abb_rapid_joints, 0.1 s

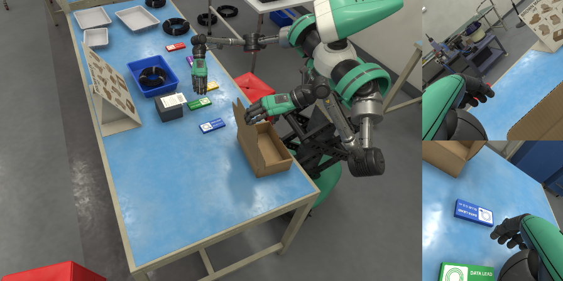R joints 61 44 -29 81 90 -89 -56, 577 -242 867, 2 7 -100, 24 97 7, 78, tips 15 1 124, 21 93 126, 4 94 126, -13 94 121, -28 95 107. L joints 65 58 -13 120 71 -89 27, 516 241 1090, 22 -16 -96, -93 25 -26, 83, tips 15 3 124, 21 -96 126, 4 -96 125, -13 -96 122, -28 -97 106. Torso joints 172. Base. Camera 904 855 1794, -21 -61 -76, -95 31 1
T_ROB_R: MoveAbsJ [61.0,44.0,-28.9,80.7,90.0,-88.6,-55.7], vmax, fine, tool0;
T_ROB_R: g_MoveTo 77.9;
T_ROB_R: Set_thumb [15.1,0.6,124.3];
T_ROB_R: Set_index [21.0,93.2,125.6];
T_ROB_R: Set_middle [4.3,93.8,125.7];
T_ROB_R: Set_ring [-12.8,93.9,121.5];
T_ROB_R: Set_little [-28.0,94.7,107.2];
T_ROB_L: MoveAbsJ [64.8,58.1,-12.5,120.4,71.0,-89.0,26.7], vmax, fine, tool0;
T_ROB_L: g_MoveTo 83.4;
T_ROB_L: Set_thumb [14.8,2.5,124.2];
T_ROB_L: Set_index [21.2,-95.8,125.7];
T_ROB_L: Set_middle [3.9,-96.0,125.4];
T_ROB_L: Set_ring [-12.6,-96.4,121.8];
T_ROB_L: Set_little [-27.8,-96.9,106.2];
Set_torso [172.0];
Set_base [0.0,0.0,0.0];

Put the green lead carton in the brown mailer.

T_ROB_R: MoveAbsJ [65.6,40.7,-31.8,74.1,90.0,-94.3,-64.6], vmax, fine, tool0;
T_ROB_R: Set_thumb [15.2,0.3,124.2];
T_ROB_R: Set_index [21.0,93.1,125.4];
T_ROB_R: Set_middle [4.3,93.1,125.7];
T_ROB_R: Set_ring [-12.8,93.7,121.5];
T_ROB_R: Set_little [-28.1,94.8,107.3];
T_ROB_L: MoveAbsJ [64.7,58.1,-12.5,120.4,71.0,-89.0,26.7], vmax, fine, tool0;
T_ROB_L: g_MoveTo 83.6;
T_ROB_L: Set_thumb [14.9,1.9,124.3];
T_ROB_L: Set_index [21.2,-96.0,125.6];
T_ROB_L: Set_middle [4.0,-96.5,125.1];
T_ROB_L: Set_ring [-12.7,-96.6,121.8];
T_ROB_L: Set_little [-27.8,-97.1,106.4];
Set_base [0.1,0.0,0.0];
